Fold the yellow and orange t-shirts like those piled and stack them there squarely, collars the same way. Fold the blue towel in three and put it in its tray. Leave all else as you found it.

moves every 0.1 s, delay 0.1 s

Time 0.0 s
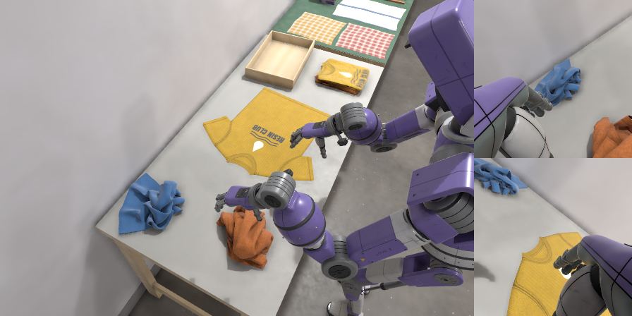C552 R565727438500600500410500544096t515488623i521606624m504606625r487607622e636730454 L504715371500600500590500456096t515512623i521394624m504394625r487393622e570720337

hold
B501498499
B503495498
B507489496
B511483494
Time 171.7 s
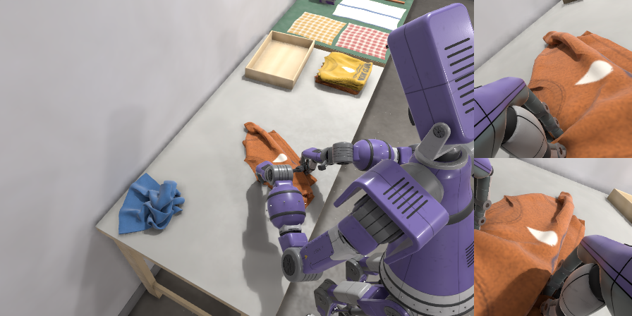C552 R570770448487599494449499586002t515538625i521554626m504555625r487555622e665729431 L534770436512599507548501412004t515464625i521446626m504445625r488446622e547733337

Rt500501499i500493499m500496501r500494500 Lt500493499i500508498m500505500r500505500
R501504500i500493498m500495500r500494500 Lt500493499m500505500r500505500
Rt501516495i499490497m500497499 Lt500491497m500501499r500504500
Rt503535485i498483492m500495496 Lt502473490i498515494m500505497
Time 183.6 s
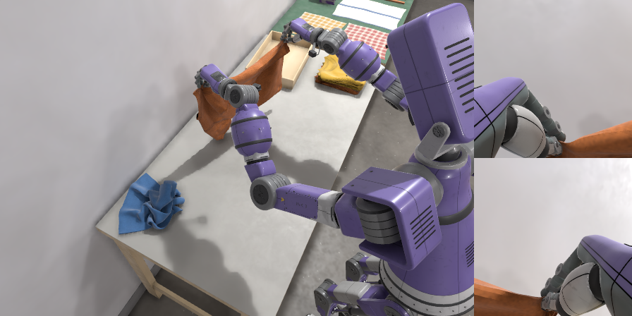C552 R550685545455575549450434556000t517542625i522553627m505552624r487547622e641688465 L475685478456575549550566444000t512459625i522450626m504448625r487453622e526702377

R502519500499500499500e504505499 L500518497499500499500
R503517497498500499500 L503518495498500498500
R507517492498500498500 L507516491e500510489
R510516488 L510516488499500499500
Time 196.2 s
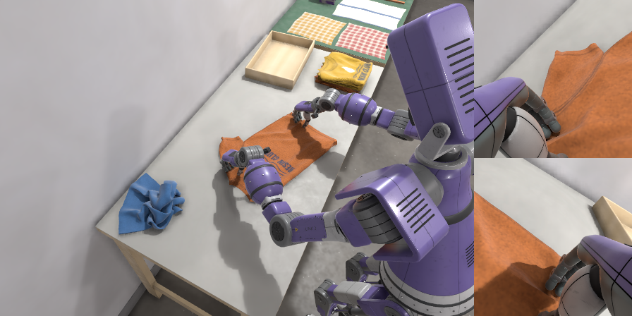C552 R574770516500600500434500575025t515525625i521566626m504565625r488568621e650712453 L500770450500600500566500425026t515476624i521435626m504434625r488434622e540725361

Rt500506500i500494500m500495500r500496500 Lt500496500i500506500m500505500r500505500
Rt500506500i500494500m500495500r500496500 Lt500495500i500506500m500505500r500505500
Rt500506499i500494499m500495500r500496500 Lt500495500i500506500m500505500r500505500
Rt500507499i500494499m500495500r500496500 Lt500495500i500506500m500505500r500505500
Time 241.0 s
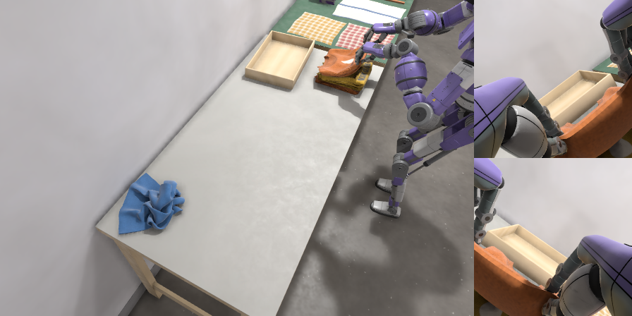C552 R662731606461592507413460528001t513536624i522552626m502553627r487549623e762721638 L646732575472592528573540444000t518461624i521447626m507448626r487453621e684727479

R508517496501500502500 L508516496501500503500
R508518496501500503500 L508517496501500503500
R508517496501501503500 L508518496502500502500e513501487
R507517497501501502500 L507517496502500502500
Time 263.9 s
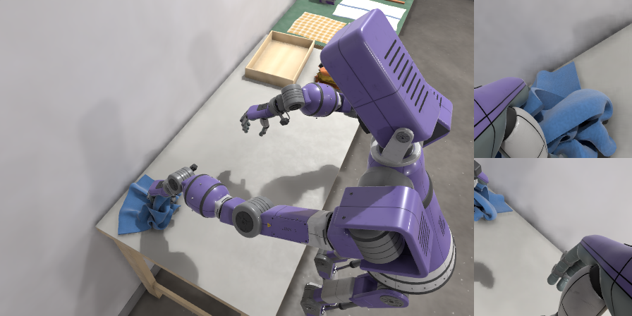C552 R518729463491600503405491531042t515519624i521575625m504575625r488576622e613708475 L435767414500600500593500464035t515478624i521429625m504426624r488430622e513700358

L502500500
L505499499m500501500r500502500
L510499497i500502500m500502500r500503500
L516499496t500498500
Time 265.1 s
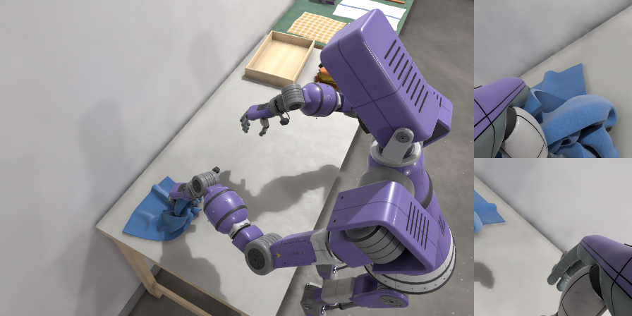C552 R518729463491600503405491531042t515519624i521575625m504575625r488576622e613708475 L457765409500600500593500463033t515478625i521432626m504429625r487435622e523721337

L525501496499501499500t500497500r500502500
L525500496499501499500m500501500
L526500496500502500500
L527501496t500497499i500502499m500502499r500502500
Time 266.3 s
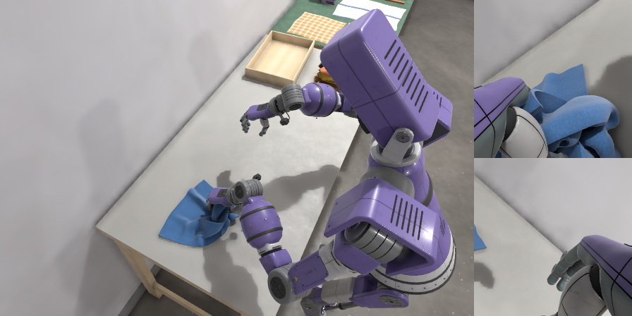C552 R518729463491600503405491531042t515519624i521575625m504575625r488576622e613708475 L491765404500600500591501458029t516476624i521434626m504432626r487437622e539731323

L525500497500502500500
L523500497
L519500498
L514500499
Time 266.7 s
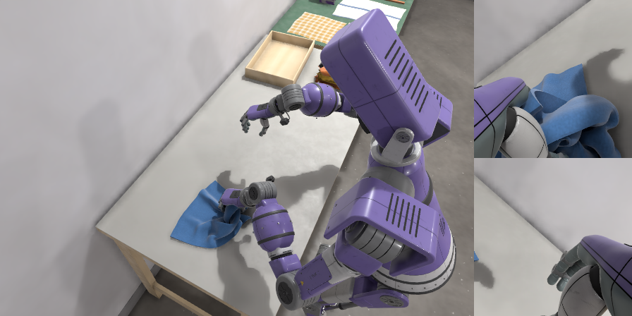C552 R518729463491600503405491531042t515519624i521575625m504575625r488576622e613708475 L501765402500600500590500456029t516476624i521434626m504432626r487437622e544734320

L508500499
L504500500
L501500500
hold
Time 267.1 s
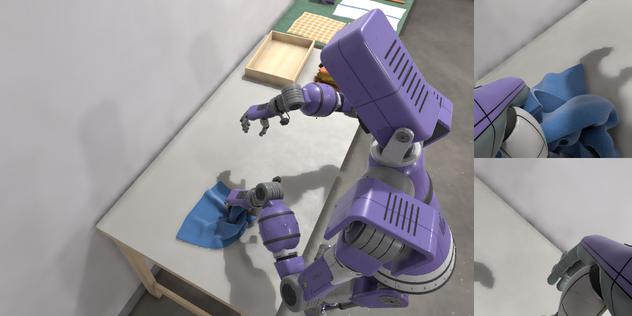C552 R518729463491600503405491531042t515519624i521575625m504575625r488576622e613708475 L504765402500600500590500456029t516476624i521434626m504432626r487437622e545734319

hold
Lt499499500i500499500m500499500r500499500
Lt499509501i500489501m500489501r500487501
Lt499520500i500477500m500480500r500479501
Lt500523499i500475499m500476499r501475500
hold
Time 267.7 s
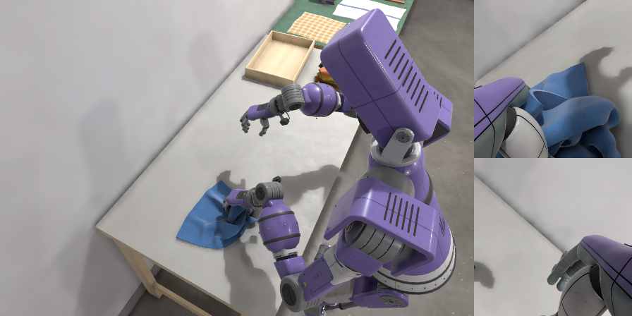C552 R518729463491600503405491531042t515519624i521575625m504575625r488576622e613708475 L504765402500600500590500456072t515496625i521410626m504410626r488414623e545734319

Lr500487498
Lt500503500
Li500499500
hold
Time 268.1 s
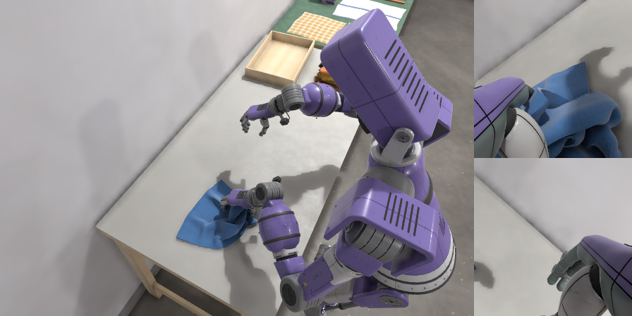C552 R518729463491600503405491531042t515519624i521575625m504575625r488576622e613708475 L504765402500600500590500456082t515502624i521405625m504405625r487404621e545734319

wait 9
L500498500
L500492500
L500483500500501500500
L500475500
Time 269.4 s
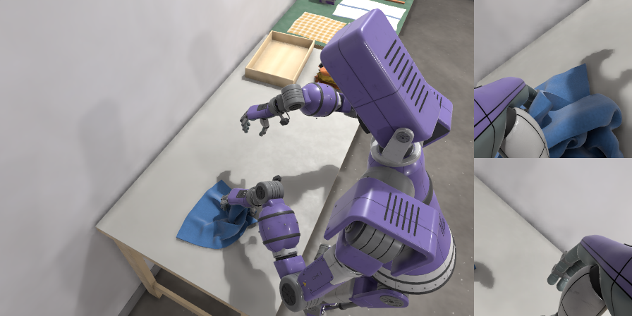C552 R518729463491600503405491531042t515519624i521575625m504575625r488576622e613708475 L504762402500600500590500456082t515502624i521405625m504405625r487404621e544734320

L500471500e489496507
L500468501e487495509
L500470500
L500473500
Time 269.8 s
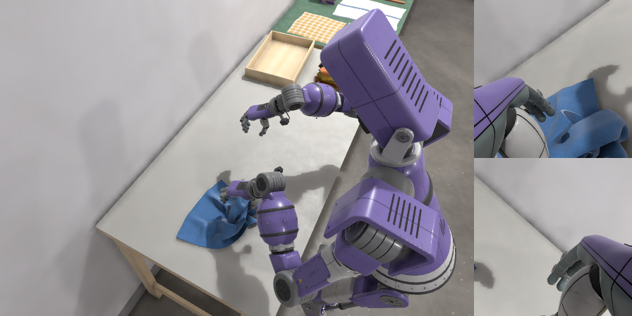C552 R518729463491600503405491531042t515519624i521575625m504575625r488576622e613708475 L504749402500600500590500455082t515502624i521405625m504405625r487404621e540732323

L498477499
L493482497500498500500
L486486493
L479489489500498499500
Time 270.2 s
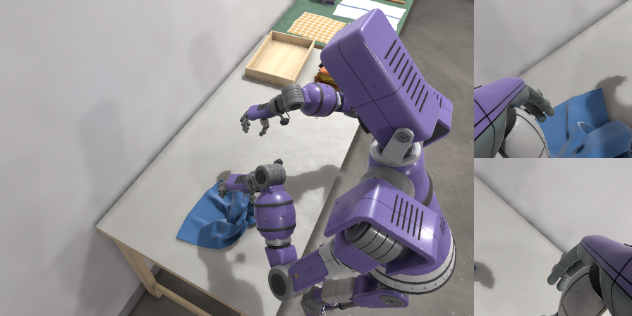C552 R518729463491600503405491531042t515519624i521575625m504575625r488576622e613708475 L500740400500600501590500457082t515502624i521405625m504405625r487404621e536730326

L477492488499498499500
L481495490
L488498494500499501500
hold
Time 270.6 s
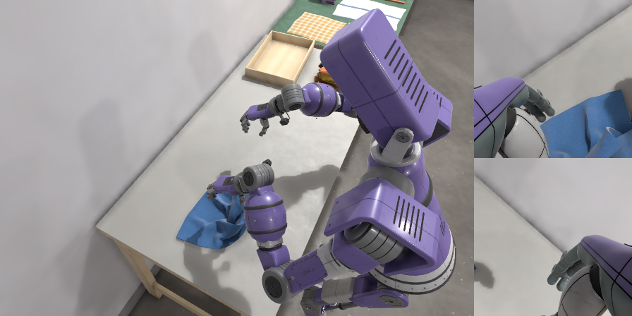C552 R518729463491600503405491531042t515519624i521575625m504575625r488576622e613708475 L493738396500600500591500459082t515502624i521405625m504405625r487404621e533728324

L499500499500500500500
hold
hold
R495500496499501500500t500504500i500496500m500496500r500496500 L495500498t500494500i500505500m500506500r500505500
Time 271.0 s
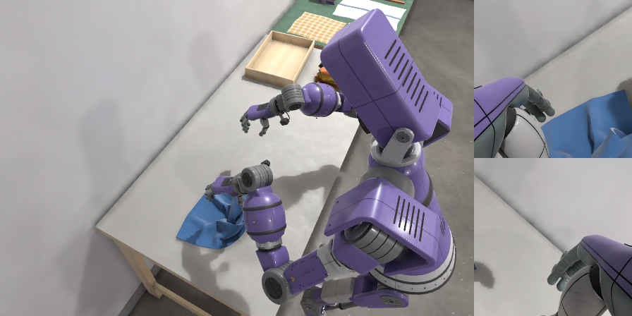C552 R518729463491600503405491531042t515519624i521575625m504575625r488576622e613708475 L493738396500600500591500459082t515502624i521405625m504405625r487404621e533728324

R490501491499503499500 L489500496t500489500i500511500m500511500r500511500
R483504486500504499500t499500500i500499500m500499500 L482501493t500487500i500512500m500512500r500512500
R478506481500505499500t500510498i500496499m500498499 L477502490t500488500i500512500m500512500r500512500
R475508478499507499500t500501500i500499500m500499500 L474504488500499500500t500489500i500512500m500512500r500512500
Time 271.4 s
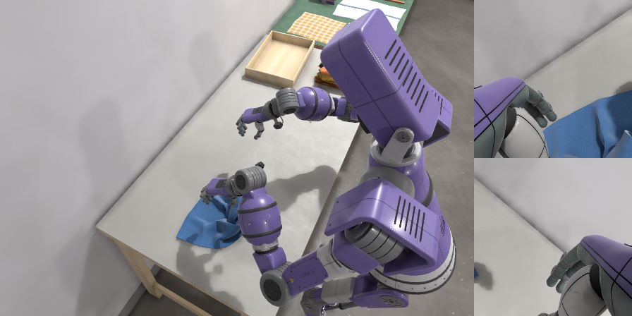C552 R511730458493600503407493536035t515523624i521572625m504572625r488572622e604712471 L486738393500600500591500459056t515489624i521418625m504418625r487417621e531727321

R474510475499508499500t501509499i500495500m500497500 L472505488t500490500i500511500m500511500r500511500
R475512476499508498500t500496501i500501501m500500501 L473506489t500492500i500505500m500505500r500505500
R476514477499508498500 L473507489t500498500i500503500m500503500r500503500
R478516479500507499500 L476509490t500501500i500501500m500499500
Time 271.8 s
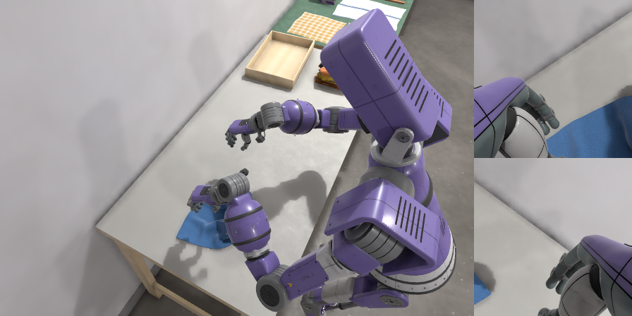C552 R500735448496600501412496548031t515525624i521570625m504571626r488572622e589716461 L474741389501600500591499459036t515479624i521428625m504428625r487427622e528725318

R480517480500507499500 L478510491t501493499i500506499m500503500
R482519480499508499500 L479511491t500498500i500501500m500501500r500501500
R484519482499508499500e483504481 L482511492t500492499i500504500m500503500e496496494
R486520483500507499500 L484513493500499500500t499502500i500498500m500499500e497497495
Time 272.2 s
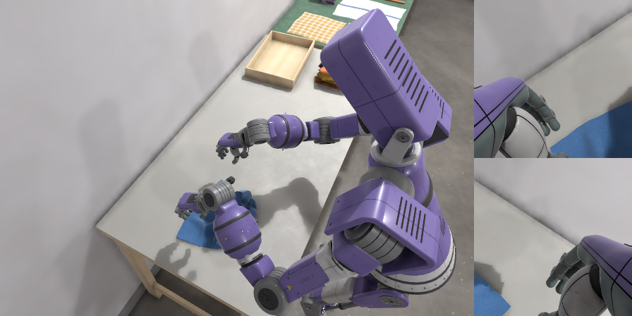C552 R491745438499600501419498559033t515523624i521571625m504571626r488572622e580719452 L464746384500600500591499460029t515474624i521432625m504430625r487428621e526723316

R488520483500507499500 L485514494i500498500m500499500
R490522484499506499500 L487516495
R492523486499504499500 L488519496
R494525487 L491523497
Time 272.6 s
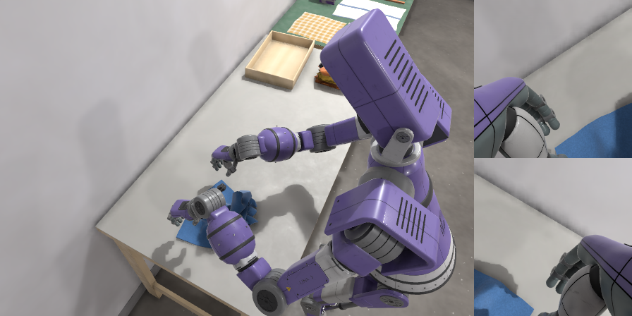C552 R488753432500600500424501564033t515523624i521571625m504571626r488572622e576721444 L459753382501600500592499460033t515477624i521429625m504429625r487429621e526723315

R496524490 L493524498
R498520493 L495521498
R498514496 L497514499
R499508498 L499507499
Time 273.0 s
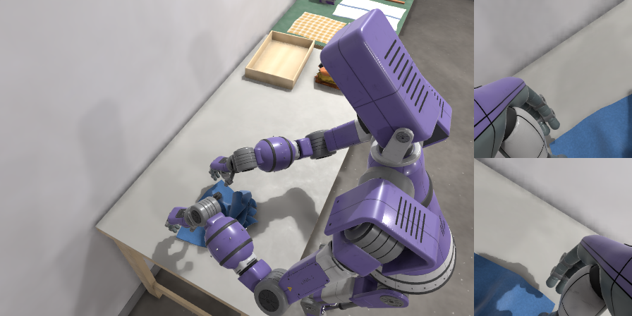C552 R486761429500600500424500565033t515523624i521571625m504571626r488572622e576723440 L457761382501600500592499460034t515477624i521429625m504429625r487429621e527724316

hold
L500500500
R500499500
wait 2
R500502500 L500502500
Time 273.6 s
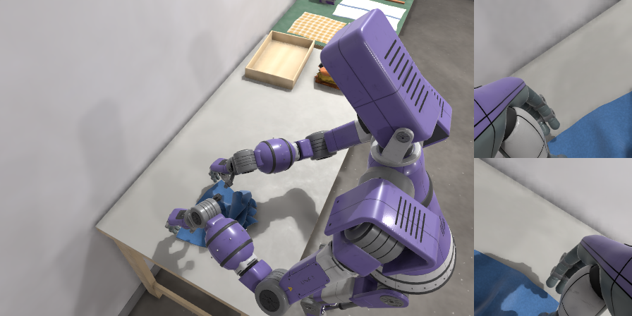C552 R486762429500600500424500565033t515523624i521571625m504571626r488572622e576723440 L456762382501600500592499460034t515477624i521429625m504429625r487429621e527724316

R500506500 L500505500
R500510500 L501510499
R501512500 L501513499
R502514500 L501515499
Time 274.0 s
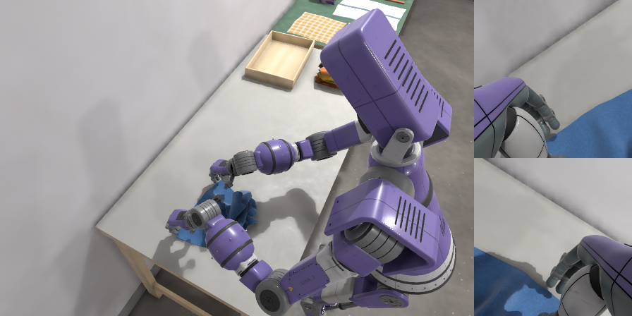C552 R486765429500600500424500565033t515523624i521571625m504571626r488572622e576724439 L457765382500600500592499460034t515477624i521429625m504429625r487429621e529725316

R501514500 L501513499
R501511500 L501511499
R500507500 L500507500
R500504500e500499502
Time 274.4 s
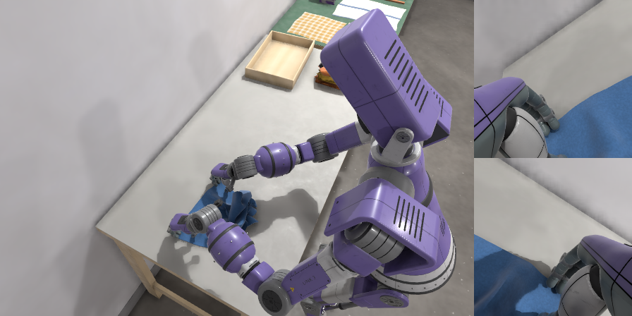C552 R487770429500600500424500565033t515523624i521571625m504571626r488572622e577724438 L457770381500600500592500460033t515477624i521430625m504429625r487429621e530725316

L501504500500500500500m500500501
Lt501496500i500501500r500504500
Lt501491499i500504500m500502500r500505500
Rt500502500i500497500m500497500r500497500 Lt502483496i500509498m500504499
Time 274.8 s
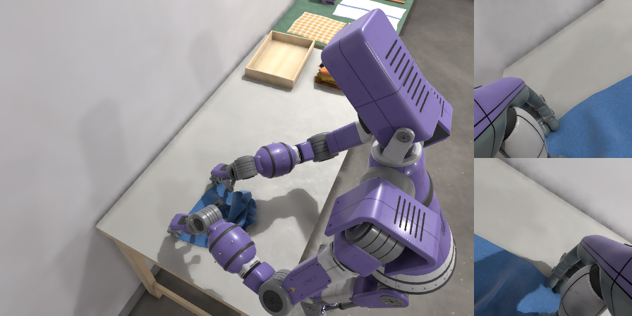C552 R487770429500600500424500565033t515523624i521571625m504571625r488572622e577724439 L457770381500600500592500460030t515475624i521430625m504430625r487432622e530726316

Rt500505500i500495500m500495500r500495500 Lt503471490i500517495m500509497r500503500
Ri500495500m500495500r500495500 Lt505463482i499523492m500513496r500503500
Ri500495500m500495500r500495500 Li499518493m500511497r500504500
Rt500504500i500495500m500495500r500495500 Lt503476486i499518493m500508498r500504500
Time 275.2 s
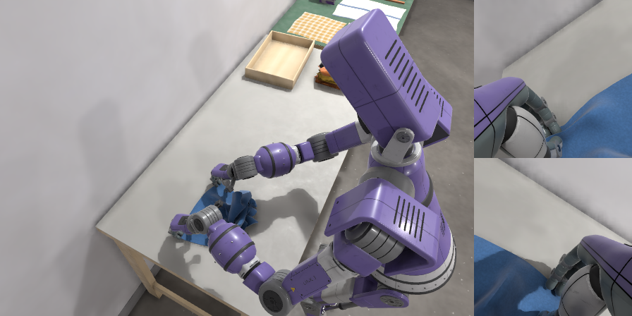C552 R486770429500600500424500565025t515526624i521567625m504566625r488567622e577724439 L457771381500600500592500460001t517456619i521440623m504440622r488435621e530726316

Rt500504500i500495500m500495500r500495500 Lt504475486i500520493m501507498r500504500
Rt500504500i500494500m500495500r500495500 Lt504474485i500521492m501507498r500504500
Rt500504500i500494500m500495500r500495500 Lt504473485i499522492m500508498r500504500
Rt500505500i500494500m500495500r500495500 Lt503472484i497523491m500508498r500504500
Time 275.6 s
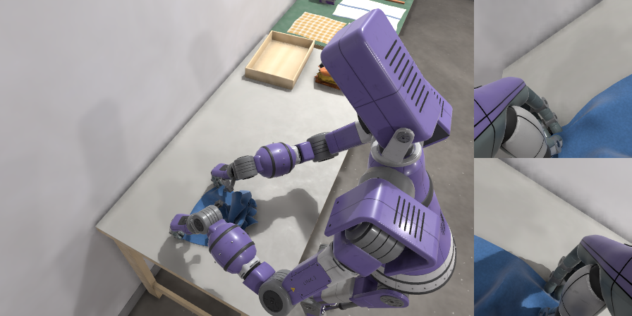C552 R486770429500600500424500565016t515530624i521560626m504560625r488560622e577724439 L457770381500600500592500460000t518455620i523440624m505443622r488440621e530726316

Rt500505500i500494500m500495500r500495500 Lt503471483m500509497r500503500
Rt500505500i500494500m500495500r500495500 Lt504470482i498525490m501509497r500503500
Rt500505500i500494499m500495500r500494500 Lt505469481i499525489m500509496r500503500
Rt500506500i500493499m500495500r500494500 Li499526488m500509496
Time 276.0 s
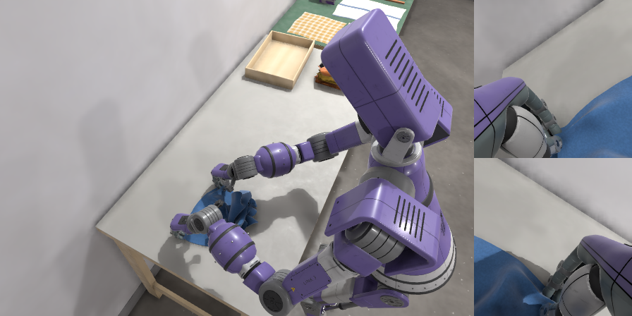C552 R486770429500600500424500565005t515534625i521554626m504554625r488554622e577724439 L457770381500600500592500460000t517456621i521441625m505445623r488444622e530726316

Rt500507500i500494499m500495500r500494500 Lt504468480m500510496r500502500
Rt501503499m500494499 Lt504467480i497526488
Rt501514496i499492497m500496498 Lr500501500
Rt503532487i498483493m501491495 Li498527488r500501500
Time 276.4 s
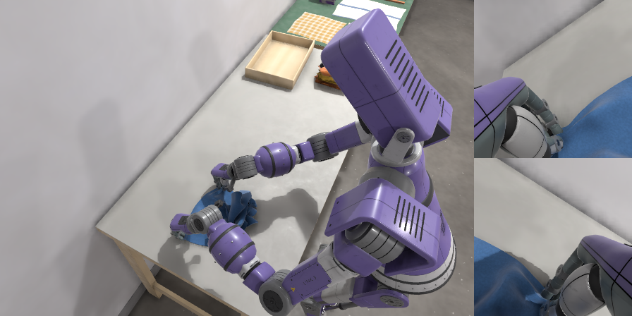C552 R486770429500600500424500565002t515533626i521551626m504551626r488548622e577724439 L457770381500600500592500460000t517456621i522441625m503446624r488447622e530726316

Rt506546476i497475487m501487492 Lm501510495
Rt507550471i497472485m501485491 Lt504466479r500501500
Li499528487r500501500
hold
Lm502510495r500501500
Rt507549471i496471484
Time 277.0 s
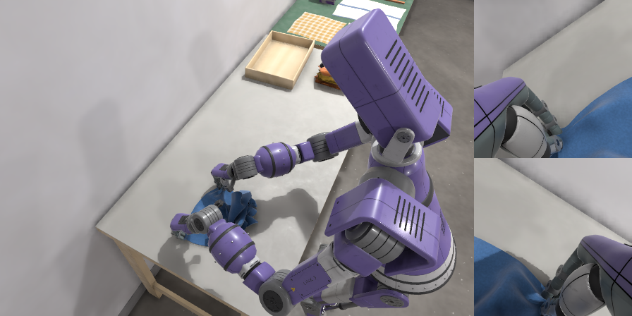C552 R486770429500600500424500565000t515536625i521551626m504550626r488547622e577724439 L457770382500600501592501460000t516456621i520441626m503446624r487448622e530726316

Rm501485491 L500503498
R501499501501499500500 L500499498500500500500
R501494501 L500494498500500501500
R501486502501498501500 L500486498500500502500t505465478m500511495
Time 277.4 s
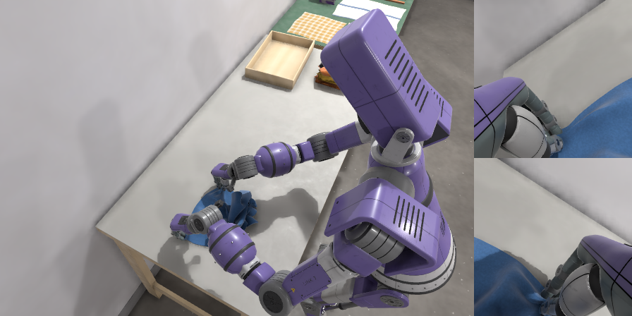C552 R487769429500600500423500564000t515536625i522551626m505550626r488547622e577724439 L457769381499600501592501460000t517456622i520441626m505446624r488449622e530726315

R502477503502496503500 L501478498501501502500i499529486
R502473503502495503500 L502473497501501503500r500501500
R503471503502495503500 L502471498501501503500
R503471503503496504500e502494513 L503471499502501504500
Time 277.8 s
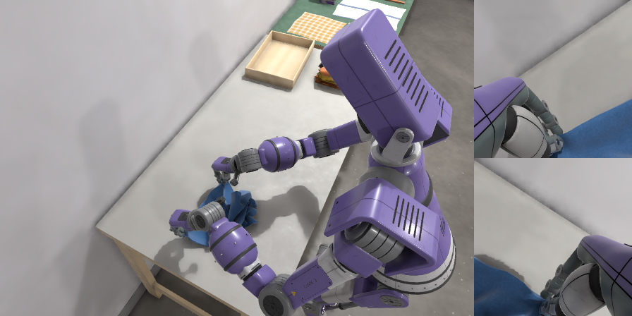C552 R488756431494600504419493558000t515536625i522551626m505550626r488547622e579723444 L458756380494600503591507459000t517456622i521441626m503446624r488450622e529725312

R503471504503496504500 L505470499502501504500
R503470504502496504500 L507471499502501504500m501511494
R503470505502495504500 L507470500502501505500
R503470505503495504500 L507470500502501505500i498530486e496496492
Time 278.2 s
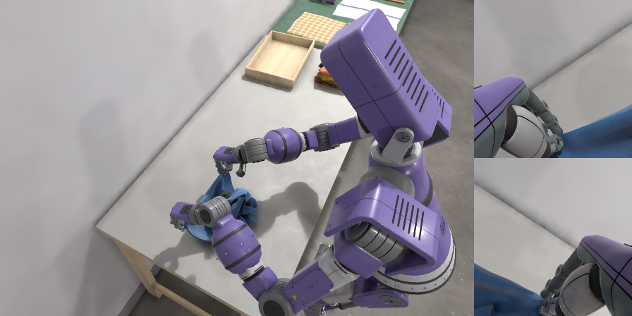C552 R489744432488599507416486553000t515536625i522551626m505550626r488547622e580721449 L460745380487599506590514458000t517455622i521441626m503446624r488450622e529724309

R504470505503496504500 L507470500502501504500
R504471504502496504500 L507471501502501504500t505465478
R503469505503495505500 L506469501502501505500r500501500
R503471505503496504500e500490513 L505471502502501504500t505464477m502511494
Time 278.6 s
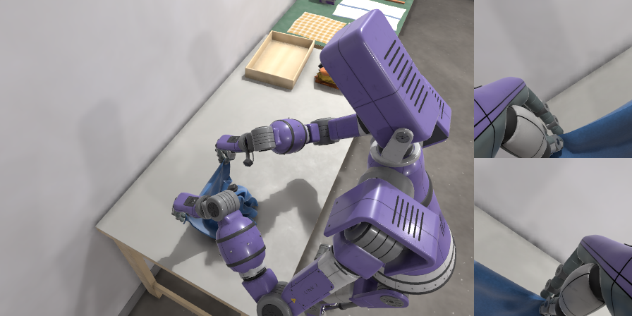C552 R490731434481598510414478546000t516536625i522552626m505550626r488547622e581718454 L463731380480598509588522457000t517455622i521441626m503447624r488450622e527722307

R503471505503496504500 L504471503502501504500
R502471505502497504500 L503471503502500505500
R502471505502499505500 L501470503503500505500
R502470506503500505500 L500470504503500505500
